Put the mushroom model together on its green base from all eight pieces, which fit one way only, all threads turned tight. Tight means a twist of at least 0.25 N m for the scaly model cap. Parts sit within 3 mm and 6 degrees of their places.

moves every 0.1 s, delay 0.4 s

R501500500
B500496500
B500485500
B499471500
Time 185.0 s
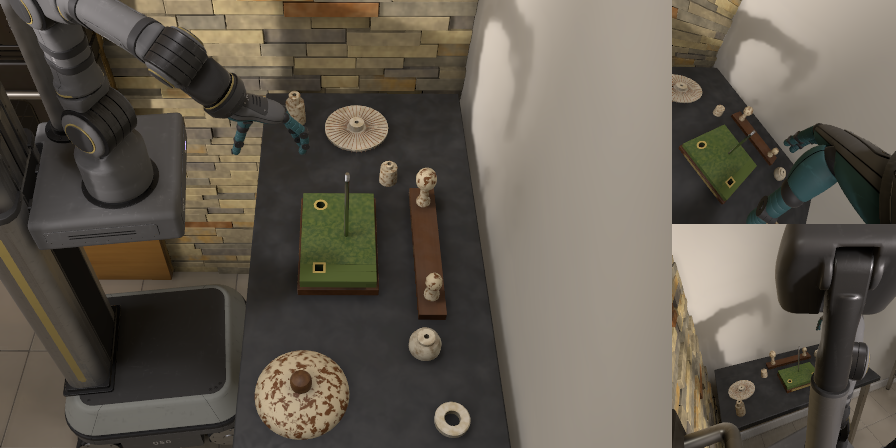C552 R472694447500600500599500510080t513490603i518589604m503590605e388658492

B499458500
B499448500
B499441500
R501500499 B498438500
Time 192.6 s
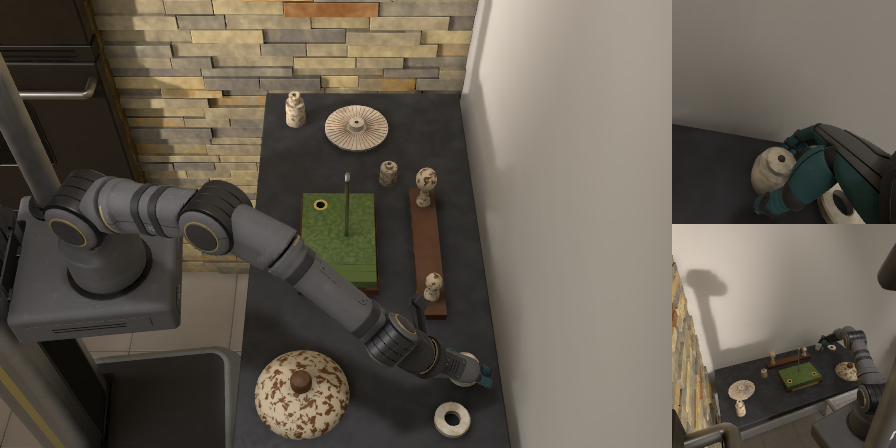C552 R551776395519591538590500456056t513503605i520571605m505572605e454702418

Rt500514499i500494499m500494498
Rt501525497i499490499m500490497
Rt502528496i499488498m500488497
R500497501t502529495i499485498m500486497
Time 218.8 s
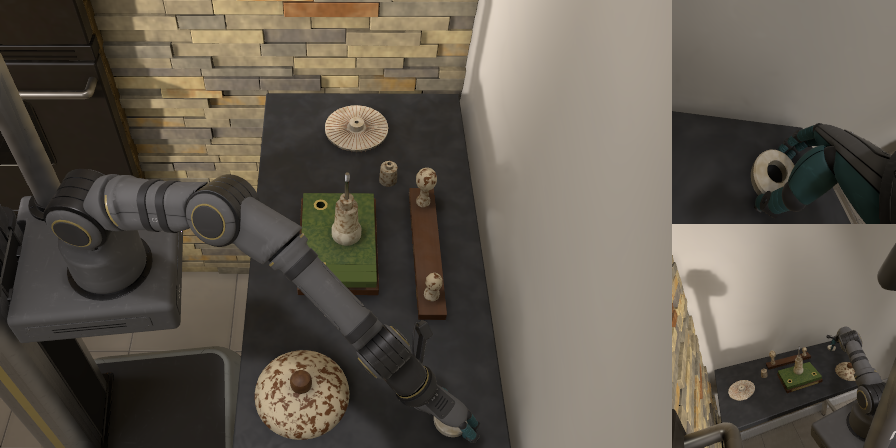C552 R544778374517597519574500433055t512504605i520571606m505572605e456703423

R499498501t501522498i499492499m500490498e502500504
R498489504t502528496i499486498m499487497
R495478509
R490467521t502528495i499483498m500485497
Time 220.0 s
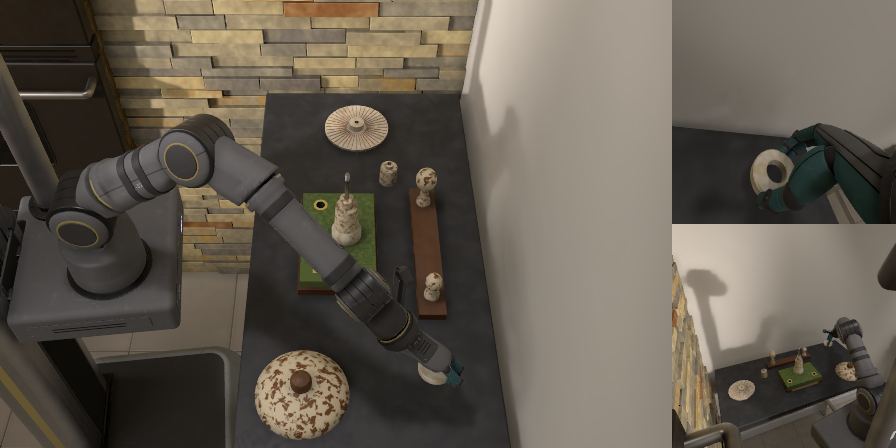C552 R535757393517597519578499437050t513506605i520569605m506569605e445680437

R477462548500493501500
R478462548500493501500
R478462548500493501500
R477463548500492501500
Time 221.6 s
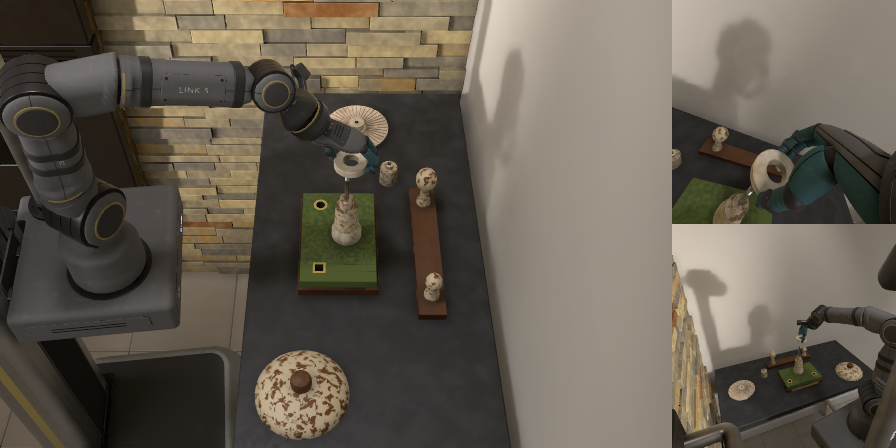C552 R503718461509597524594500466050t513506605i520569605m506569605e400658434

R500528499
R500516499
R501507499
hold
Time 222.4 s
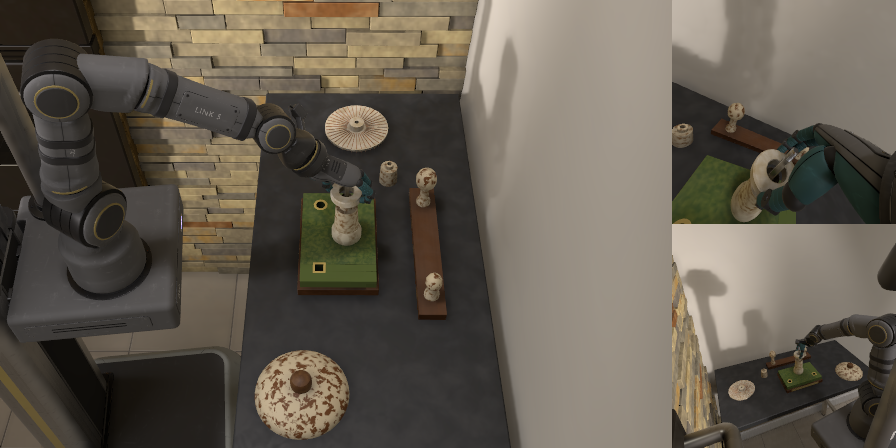C552 R503738462508597524595500469050t513506605i520569605m506569605e405658442

R501502501497500499500
R501504500
R501505500
R500506499
R500506499
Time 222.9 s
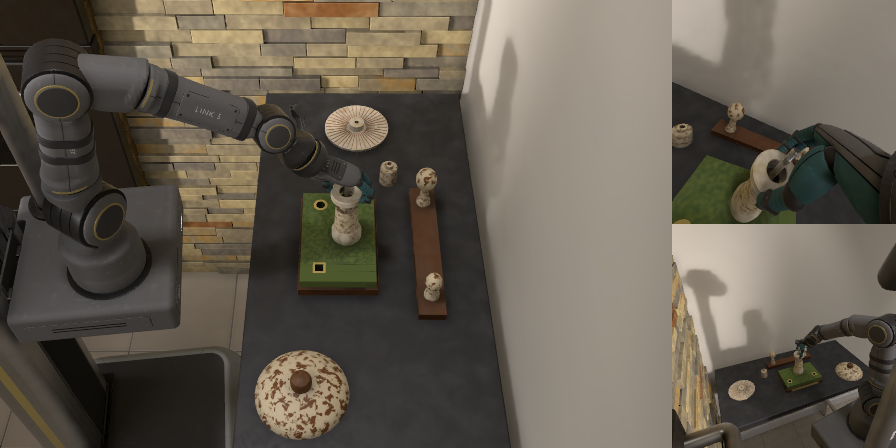C552 R503739462509597523595499469050t513506605i520569605m506569605e405658442

R500506499
R500505500
R500505500
R501505499
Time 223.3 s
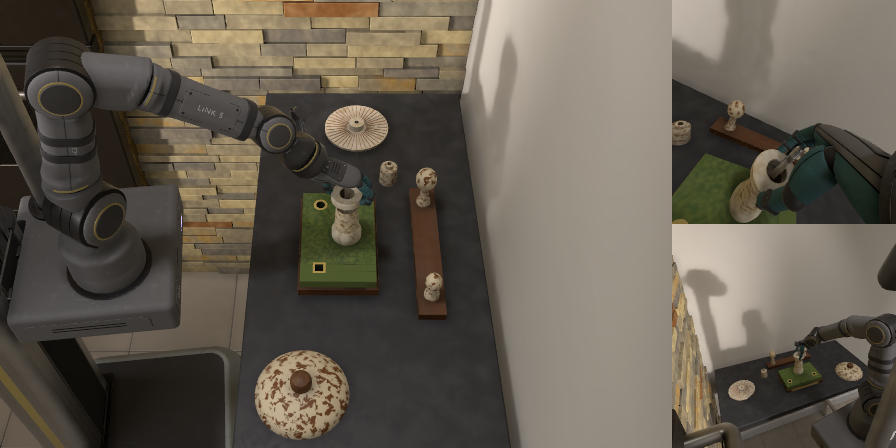C552 R503741462509597522595498469050t513506605i520569605m506569605e406658444

R501505499
R501505499
R500505500
R500505499
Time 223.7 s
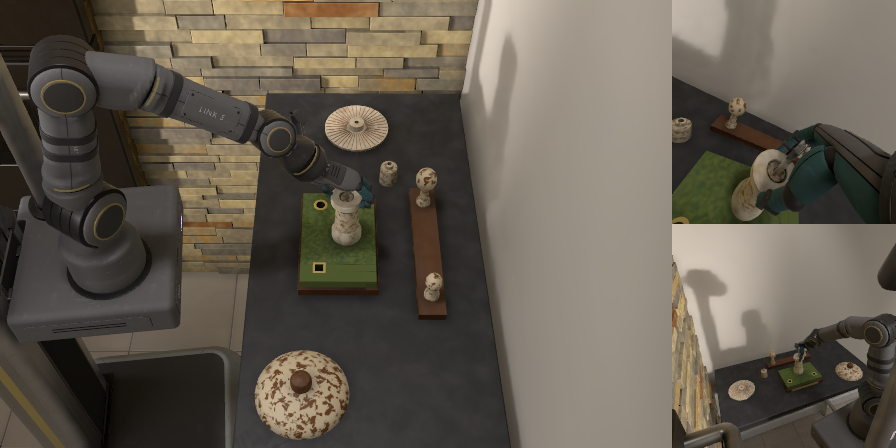C552 R502743462509597522595498469050t513506605i520569605m506569605e406658445

hold
R501502499
hold
hold
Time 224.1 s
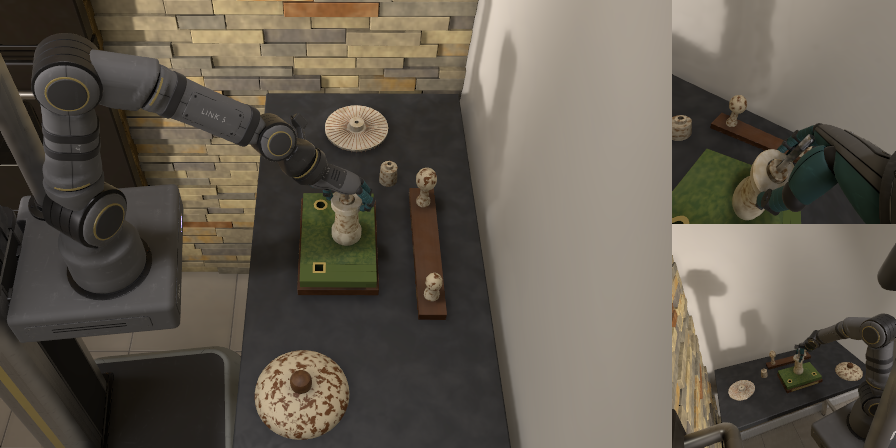C552 R502745462509597522595498469050t513506605i520569605m506569605e407658446

hold
R501501500500501500500t501515499i499492499m500493499
R501501500500502500500t500499500i500499500m500499500
Ri500501500m500501500
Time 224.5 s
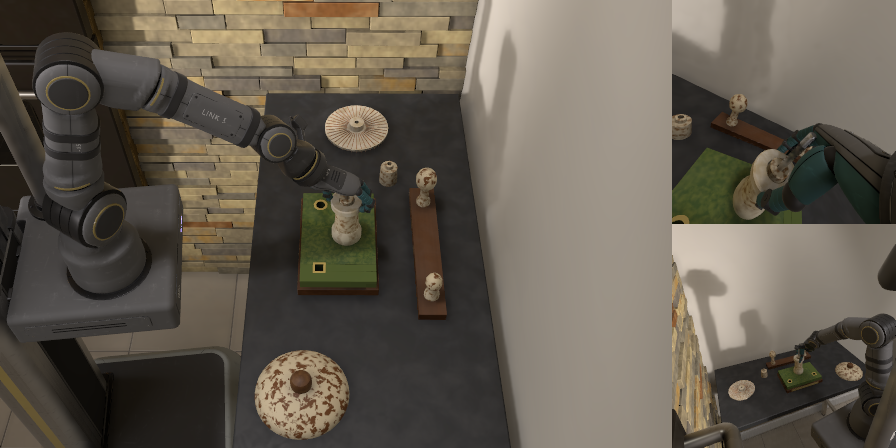C552 R503745462509597522595498469050t513506605i520568605m506569605e407659446

R501499500t500499500i500502500m500502500
R501490501t500499500i500503500m500502500
R502479504t500498500i500503500m500503500
R507474515501502499500t500494500i500509500m500508500
R513478527503504499500t500503500i499498500m500498500
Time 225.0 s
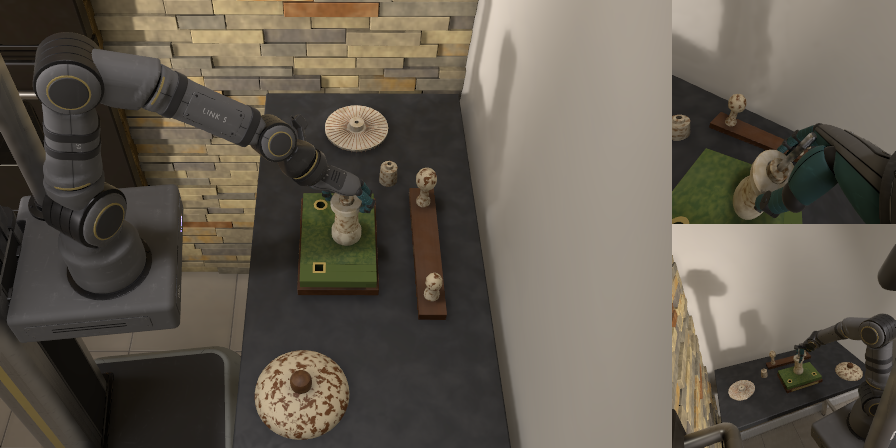C552 R503745462509597522594498467054t513504605i521570605m506570605e407659447

R519490542505507499500e511506532
R523504550507508498500t500504500i500496500
R524518552508509497500t500504500i500498500
R523529549508510496500t500502500
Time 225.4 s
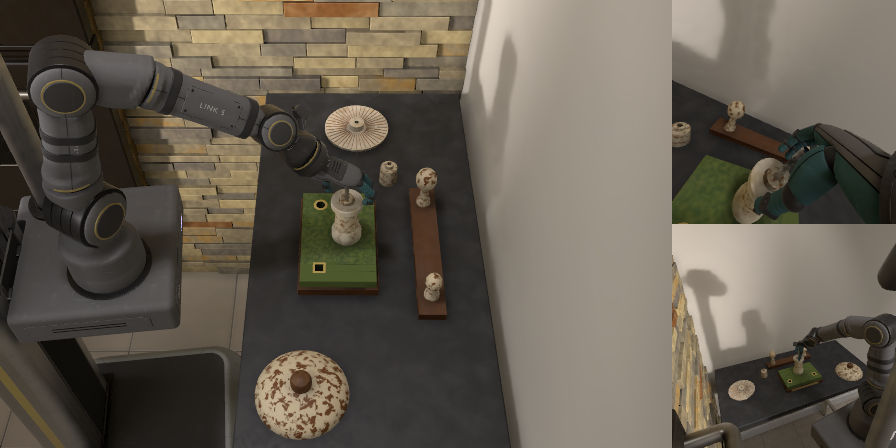C552 R504738465510597522594498466063t512500605i521576606m506576605e406658446

R521538543508510496500t500510500i500495500m500496500
R519542539508509496500t500503500i500499500m500499500
R516541531507508497500t500507500i500496500m500497500
R513537524505507497500t500498500i500501500m500502500
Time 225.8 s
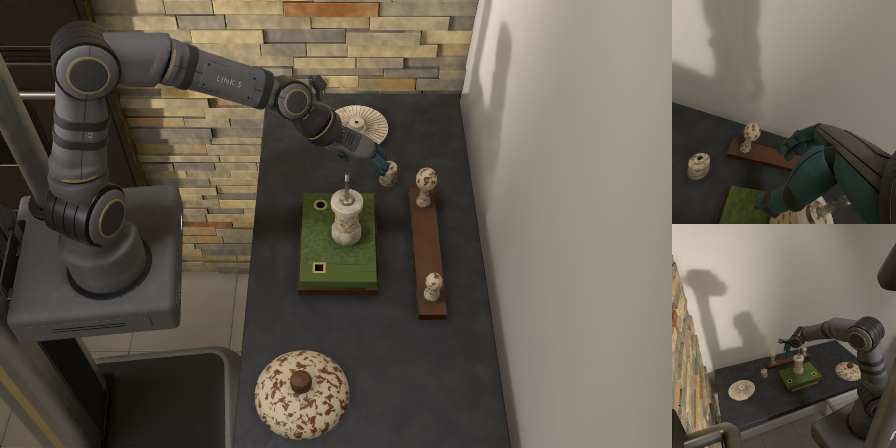C552 R512740483515595529590499456052t513505605i520571605m506570605e413664463

R510530516t500498500
R507523510502502499500i500502500
R504513505
R502506501
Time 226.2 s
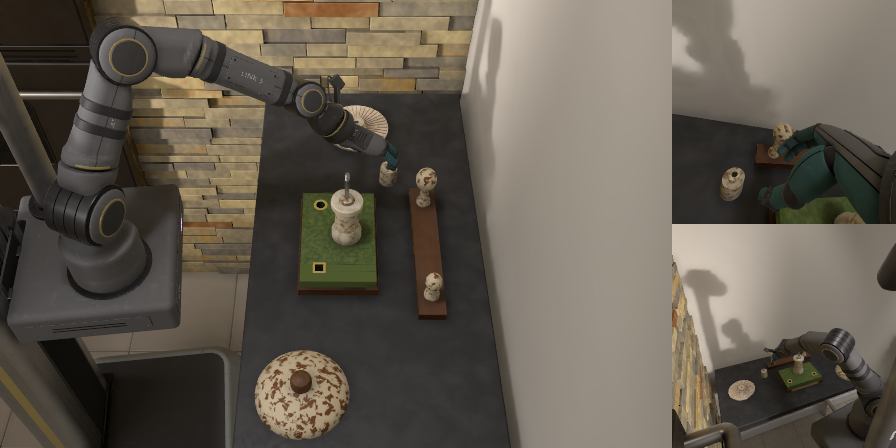C552 R519756498523591535584500445043t513512605i520567606m506568605e420675479

hold
hold
hold
hold
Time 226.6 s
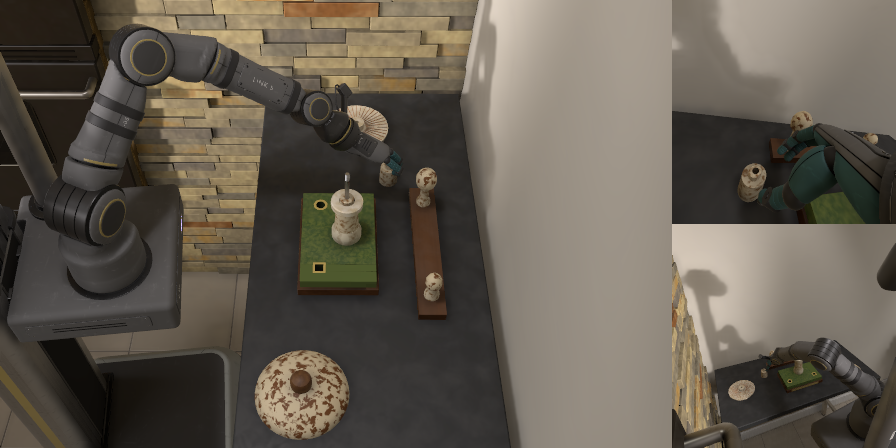C552 R521763501524590536583500444047t513509605i520569606m506570605e422680483

R502508502500500499500
R504517505
R507527509
R508529511t500503500i500497500m500497500
R507526510t500505500i500495500m500495500
R505520507t500505500i500495500
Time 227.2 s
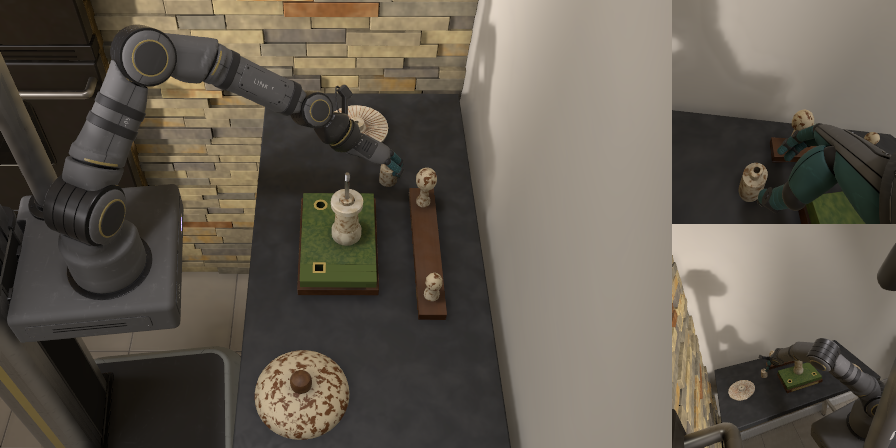C552 R522764502525590536583500444047t513509605i520569606m506570605e423682485

R503511503t500504500i500495500m500495500
Rt500504500i500494500m500495500
Rt500504500i500494500m500495500
Rt500504500i500494500m500495500
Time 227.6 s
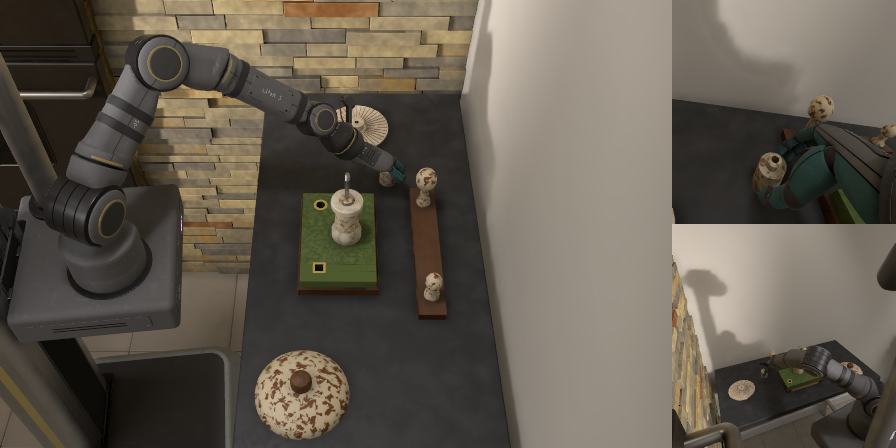C552 R524775506525590536583500444040t513513605i520565606m506566605e426690489

Rt500499500i500499500m500495500
Rt500507499i499496499m500498499
Rt501518496i499492498m499495498
Rt502528491i499487496m499491496
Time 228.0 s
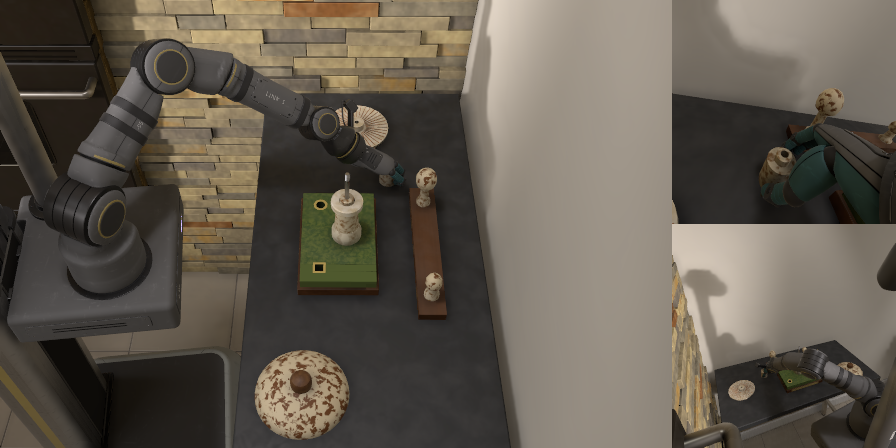C552 R525776506525590536583500444032t513515605i520560606m506561605e426691489

R501500499t503528491i498486496m499489496
R501498499t503528491i498484496m500487496
R500488498i498484495
R499475496501499500500
R496458491501496500500
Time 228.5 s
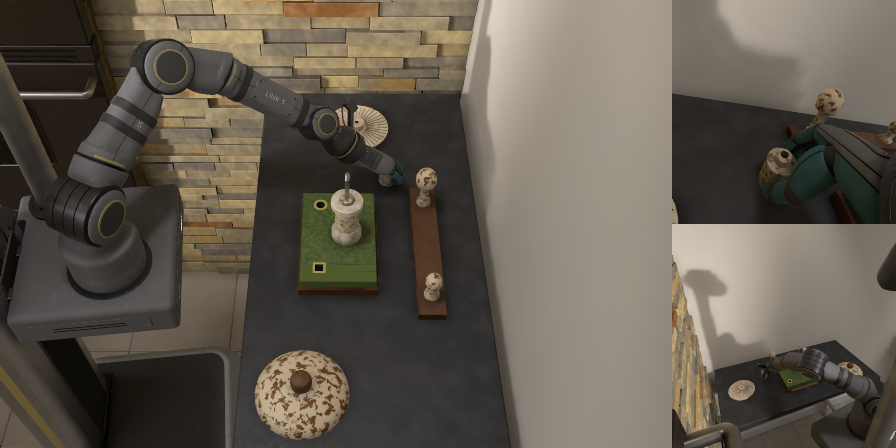C552 R525776506525590536583499444029t512518604i520559606m505560605e426691489

R495448486500493501500
R493441482500488501500
R492441479500485501500
R491441477500484500500
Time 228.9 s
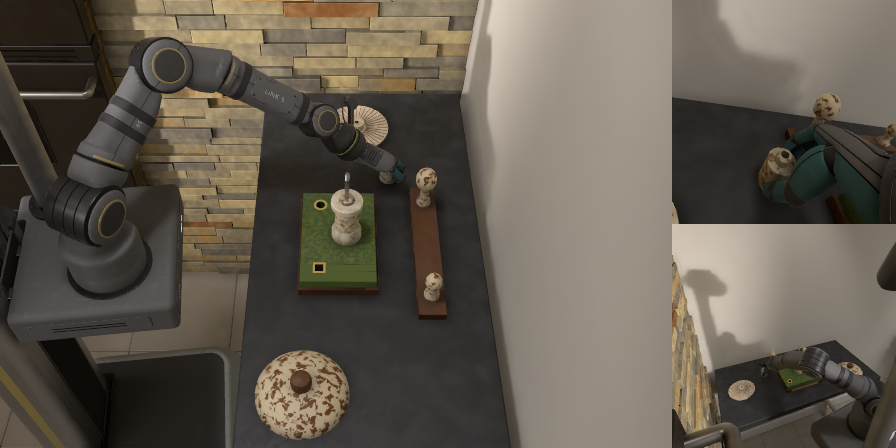C552 R524769505524590537584500445028t512518604i521558605m506559605e425685486

R490441475500484500500
R489441473500483500500
R488442471500483500500
R486444468500483500500
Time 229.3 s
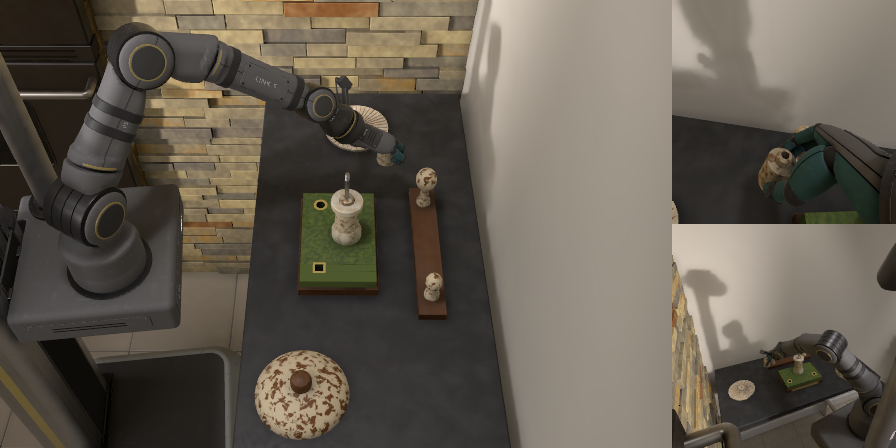C552 R522750500518590540590500457028t512517604i521558605m506559605e422669468

R484448465500483501500
R482454460500482501500t505528491
R480462456501482501500
R478477454501484500500
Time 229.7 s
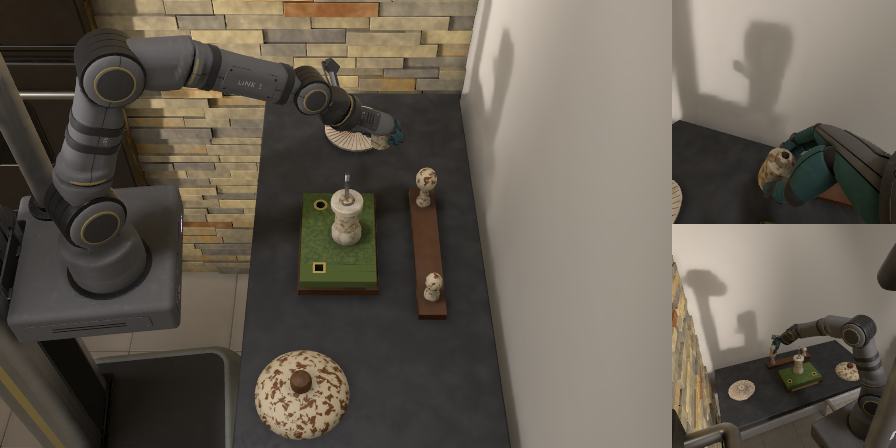C552 R517729490511590543597500477028t512517604i521558605m506559605e415661449

R478493454501486500500
R482511462500490500500
R487524471500494501500
R493528484500497501500
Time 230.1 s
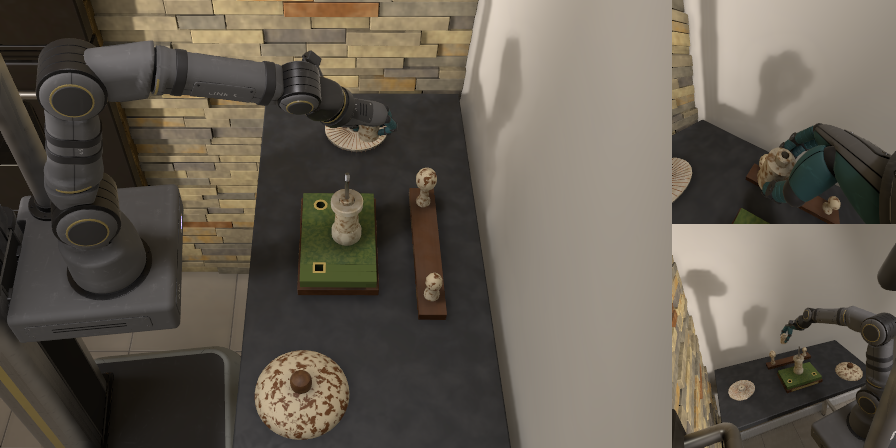C552 R510714476501590544600500498028t513517605i521558605m506559605e406658442

R498525493
R500516497
hold
hold
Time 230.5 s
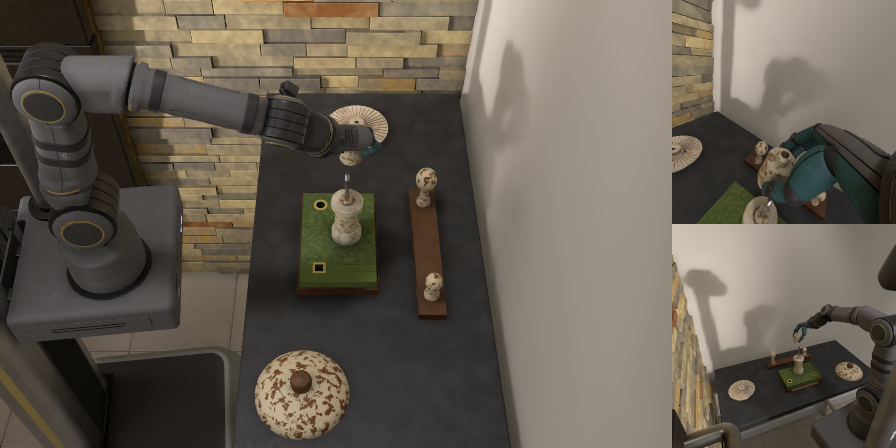C552 R503718463496590544600499509028t514517605i521558605m506559605e403658440

hold
hold
R501500500499500500500
R500501501496500499500
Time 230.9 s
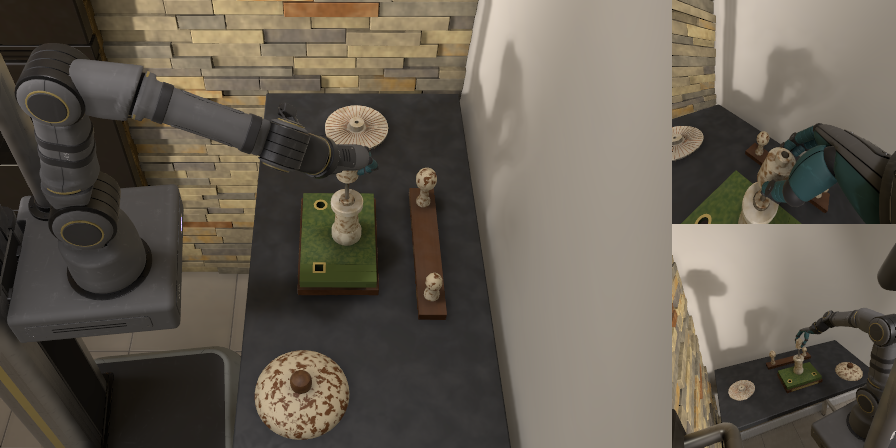C552 R503723462496590544599500510028t514517605i521558605m506559605e405658440

R500503501495500499500
R500504501
R500505500
R500506499
R500506499t502528490m499488495
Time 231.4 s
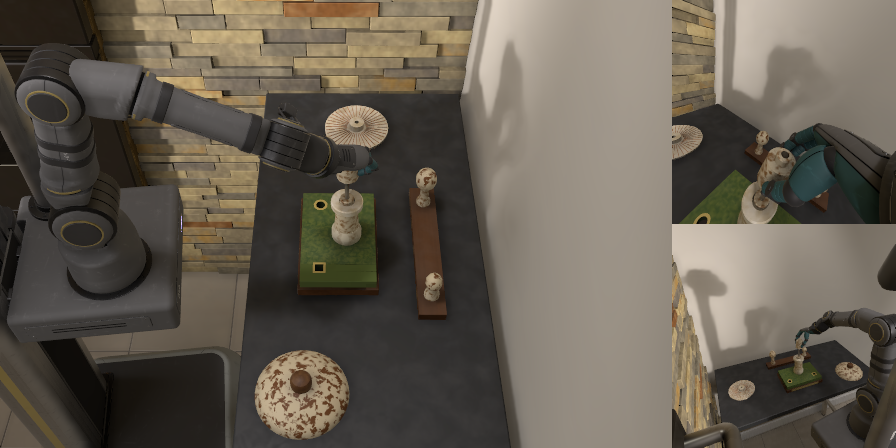C552 R503724462496591541599499510028t514517605i521558605m506559605e404658440

R501506499
R501506500
R501506500
R500506500
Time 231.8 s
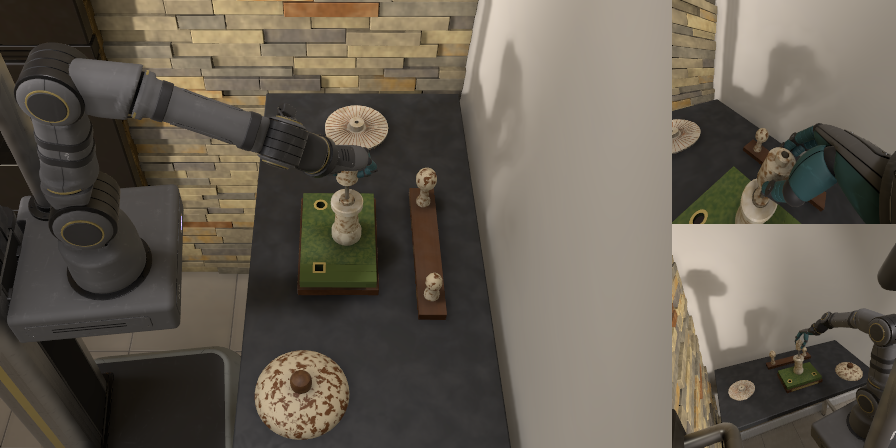C552 R503725462497592539599499510028t514517605i521558605m506559605e405658440

R500506499
R500505499
hold
hold
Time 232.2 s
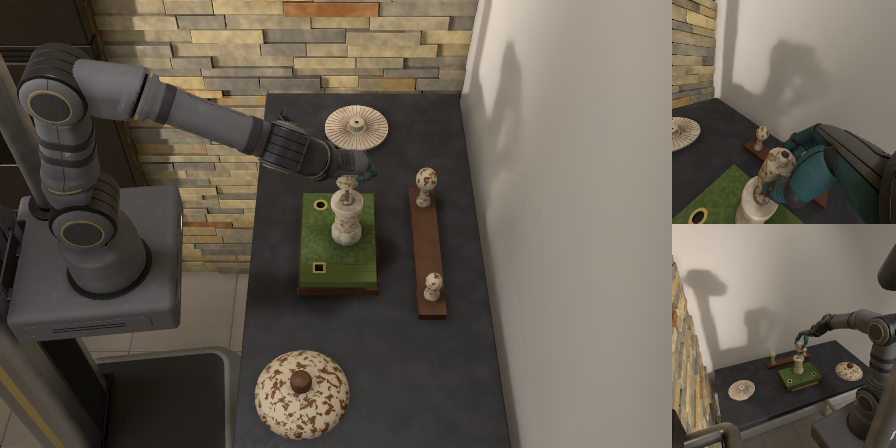C552 R503728462497592539599499510028t513517604i521558605m505559605e406658440

hold
R500509499
R500519499
R500525499
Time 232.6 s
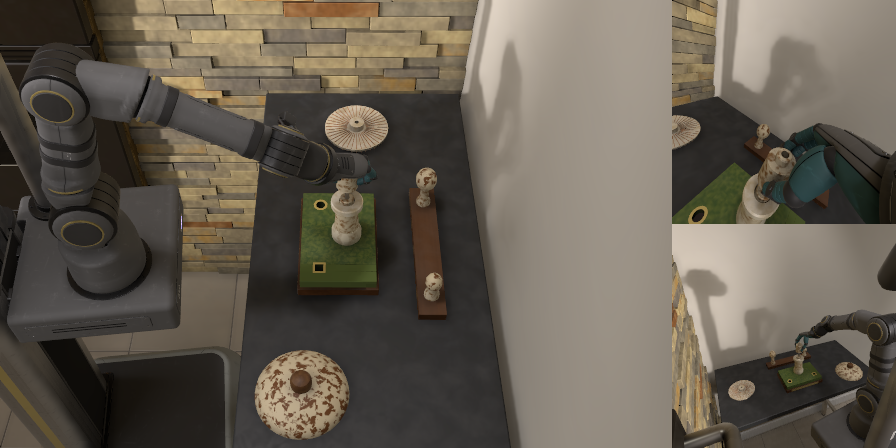C552 R503729462497592539599499510028t513517604i521558605m505559605e406658440

R501523499
R501518499
R501512499
R500507499
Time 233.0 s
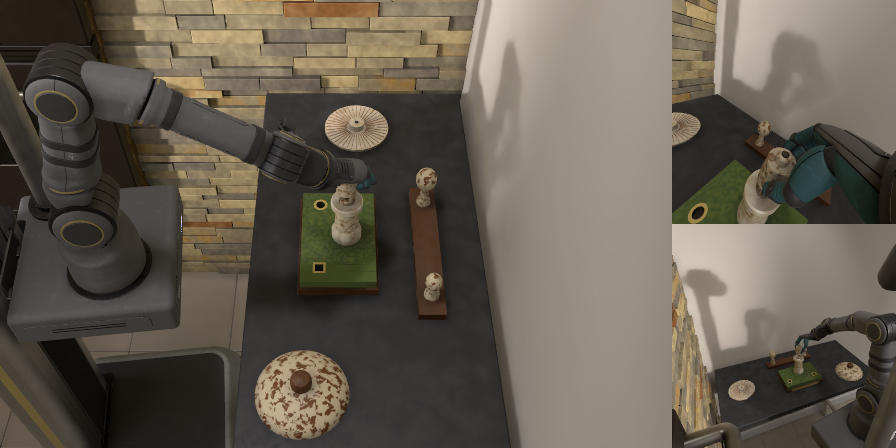C552 R502735462496592540599499510028t513517604i521558605m505559605e408658441

hold
hold
hold
R500500500500499500500t501515497i498492498m500494498
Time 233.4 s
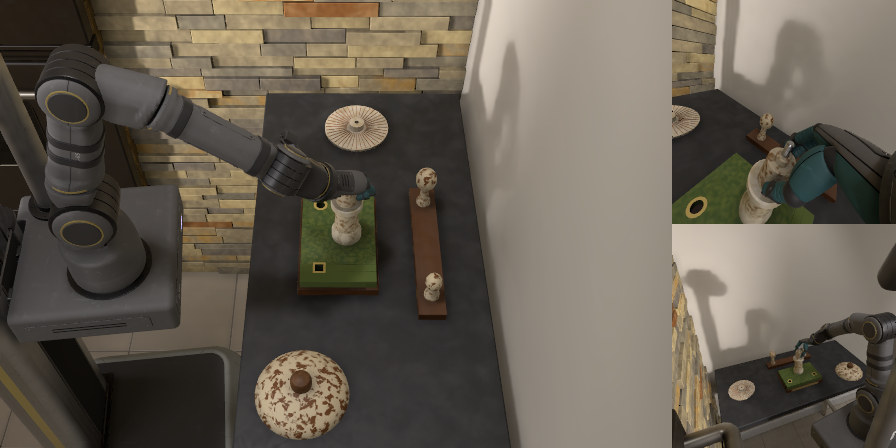C552 R503740462497592540599499510028t513517604i521558605m505559605e411659441

R501500500500498500500t500499500i500499500m500499500
Ri500501500m500501500
R501500498t500499500i500501500m500502500
R501497489t500499500i500502500m500502500
R504494480
R513493472499499500500t500495500i500507500m500506500
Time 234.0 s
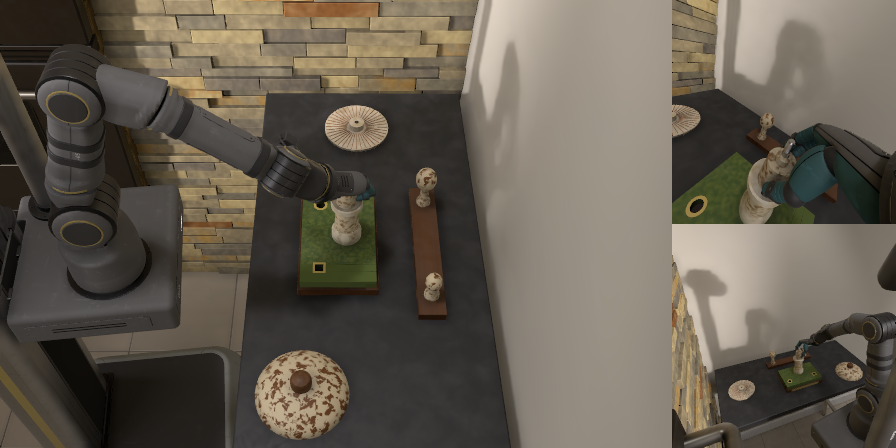C552 R503740462496592539599499511031t513515605i521559606m505559605e411659441

R524494472497499500500t500492500i500511500m500510500
R536498482495498500500t500494500i499509500
R546502495494497499500
R550505513493496499500
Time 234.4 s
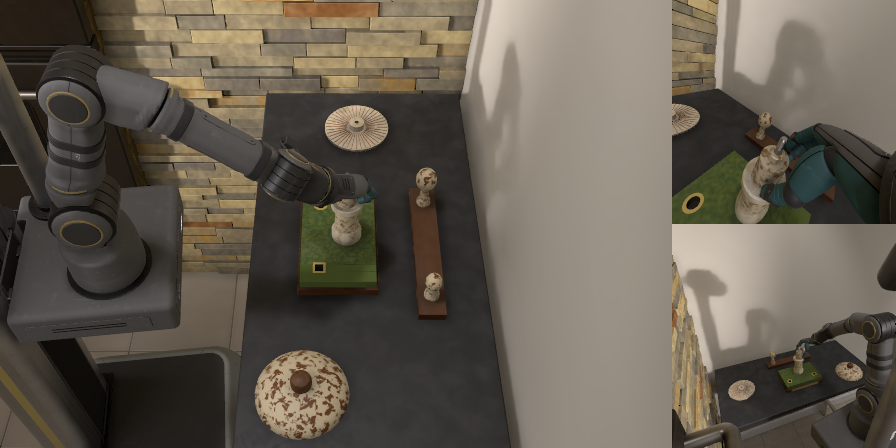C552 R503739457496592539599499512035t513514605i521561606m505561605e412659440

R550505526493496498500
R546504538492496498500
R541503545493497498500
R535502549493497498500
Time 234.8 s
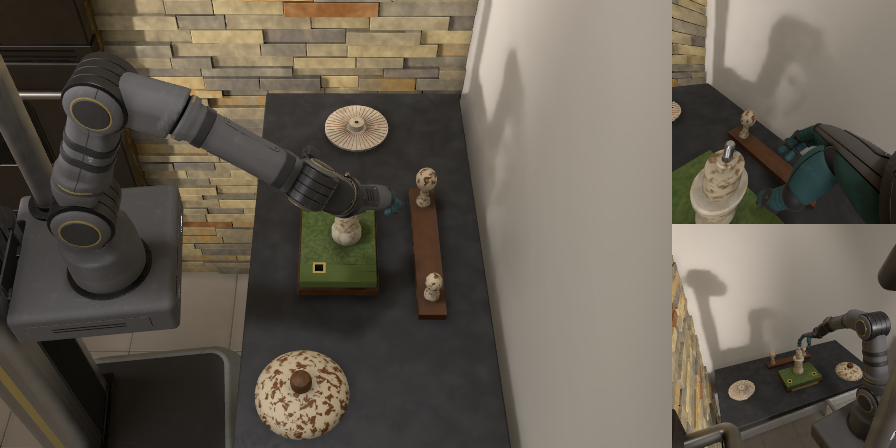C552 R517738452495594534599500515051t513508605i520571606m505571605e425664441

R529501550493497498500
R523501545494497498500
R516502540496498498500
R510505530498499498500
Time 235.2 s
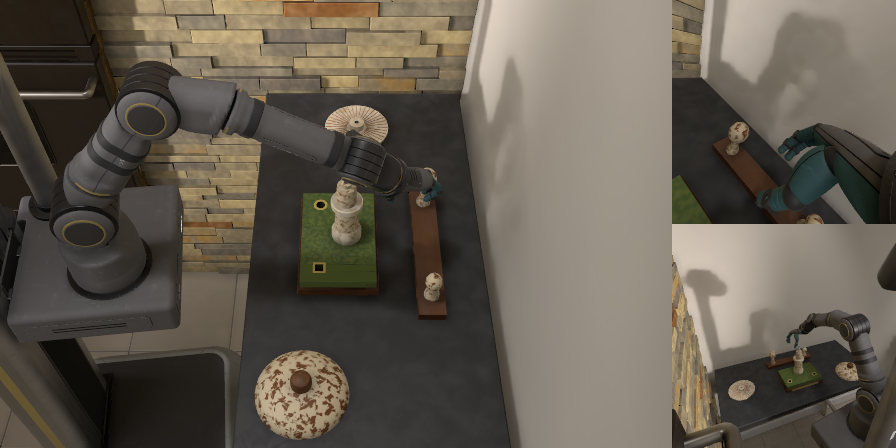C552 R533740465494597524598501520051t513507605i520571606m505571605e437672448

R506507521
R503506511
hold
hold
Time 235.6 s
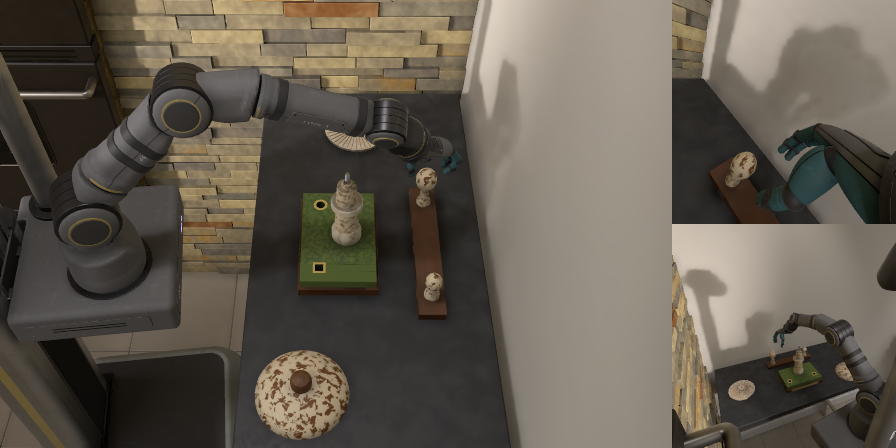C552 R541741480495598517597501523051t513507605i520571606m505571605e442679456

hold
hold
hold
hold
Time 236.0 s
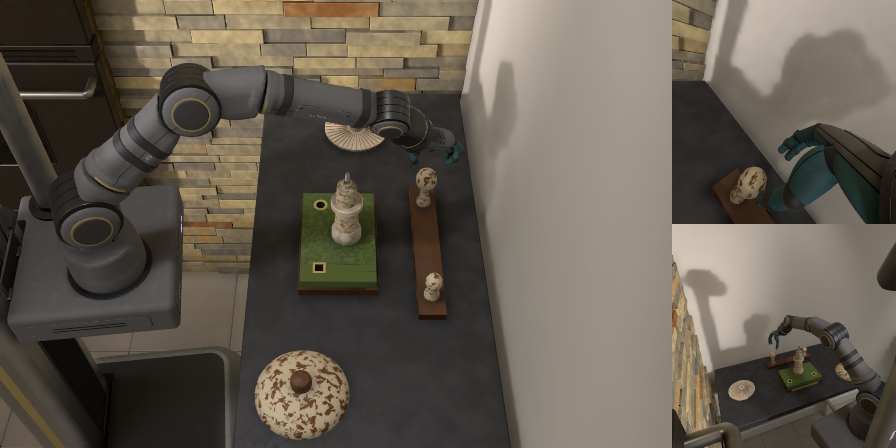C552 R542743485496598517597500524051t513507605i520571606m505571605e443680457

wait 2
R500509500500499500500
R499518501
R498528503
R498531505t500503500i500498500m500497500
R498528504t500506500i500496500m500495500
R499522503m500495500
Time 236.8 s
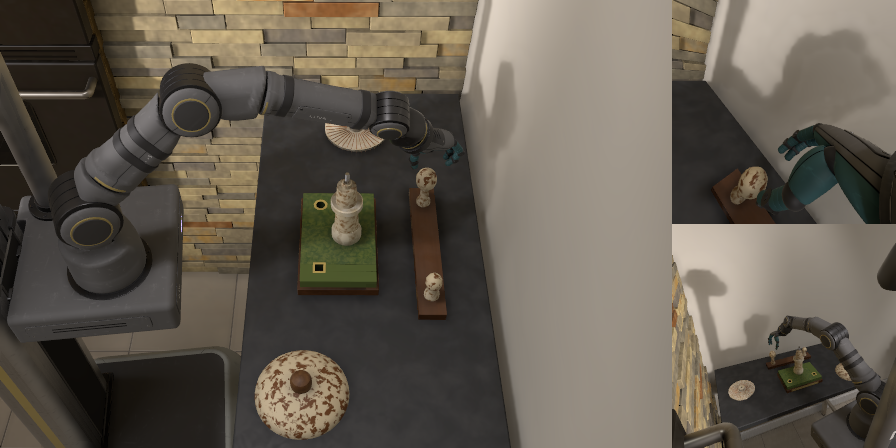C552 R542746485496598517597500524051t513507605i520571606m505571605e444681457

R499512501500500500500t499505500i500496500m500495500
R500505500t499504500i500495500m500495500
Rt500504500i500495500m500495500
Rt500504500i500494500m500495500
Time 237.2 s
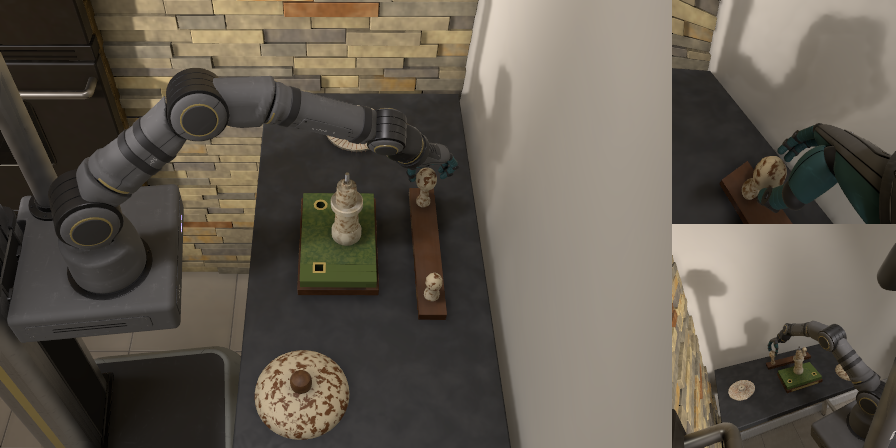C552 R541756487496598517597500524043t513512605i520568606m505567605e446683458

Rt500499500i500494500m501500500
Rt500500499i500498500m500499500
Rt501511498i500495499m500495499
Rt502522495i499491498m499490497
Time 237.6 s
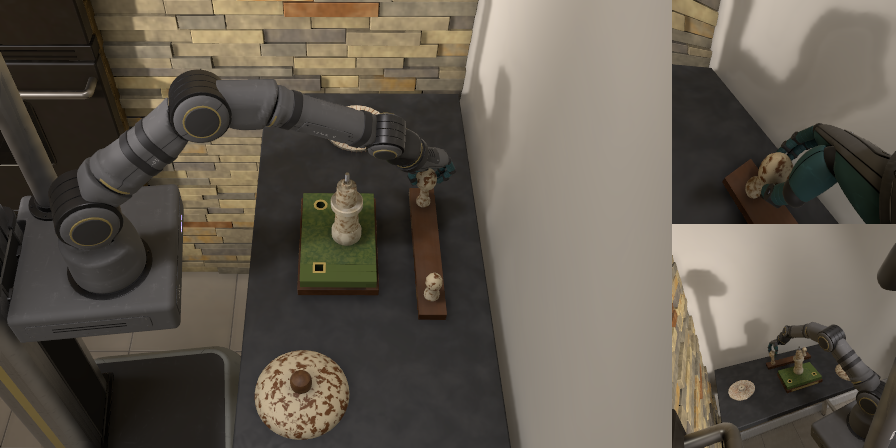C552 R541757487496599517597500524035t513515605i520563606m505562605e446684458

hold
R500498499t502520496i499490498m500490497
R500489499i499490497
R500478497
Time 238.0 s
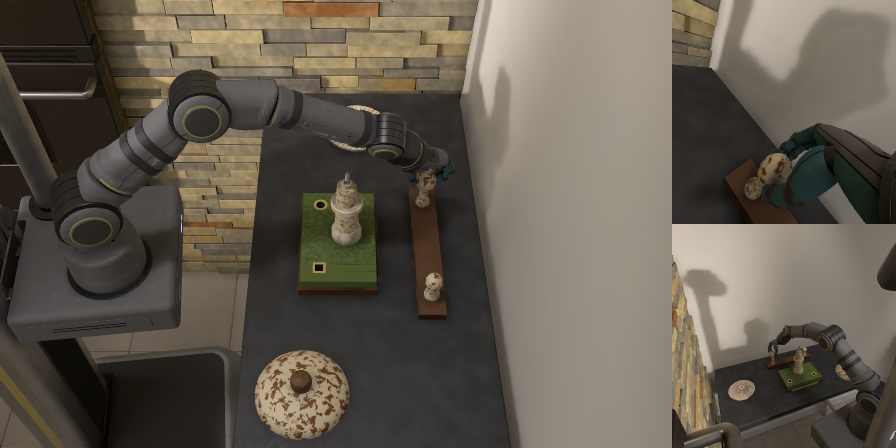C552 R541757487496599517597500524032t513516604i520561606m505561605e446684458

R499473489t501520495e492490499
R498476478
R494481463
R489484451t502523494i498489498m499489497
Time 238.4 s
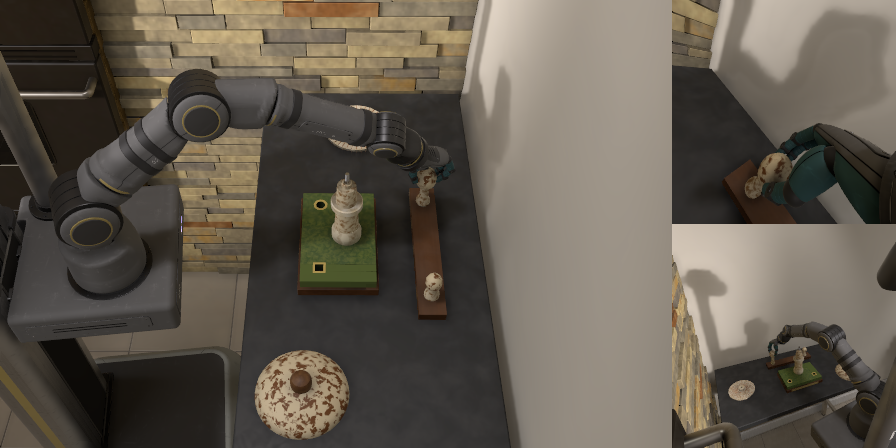C552 R541753486496599517597500524031t513516605i520560605m506560605e445683458

R482487444t503525493i498488497m499488496
R475488445t503528491i498486496m499487495
R469489449
R463488453
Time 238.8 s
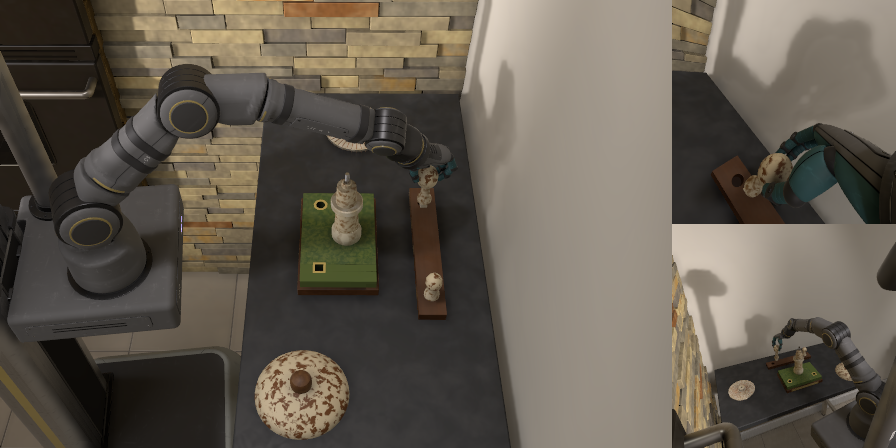C552 R539747475496599517597500524031t512517604i520560605m506560605e442677453

R457489459
R452489464
R447491471
R444492478
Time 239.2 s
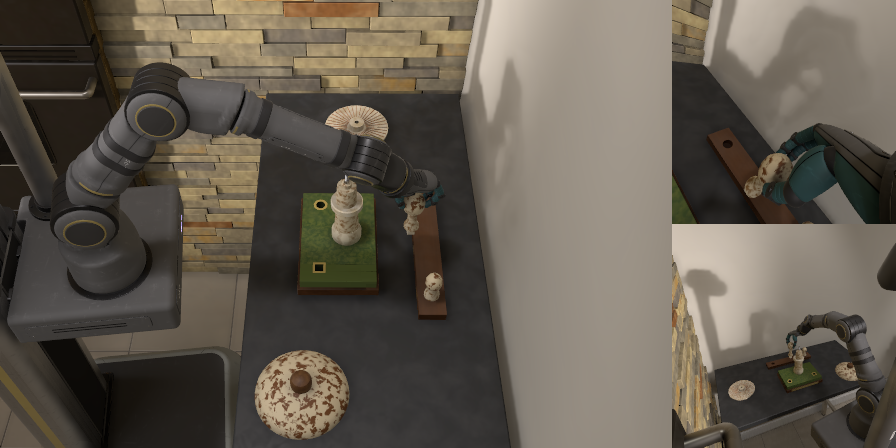C552 R529743456496599517597499524030t512517604i520560605m505560605e433669444

R443496486
R445500492
R453509497
R464516500
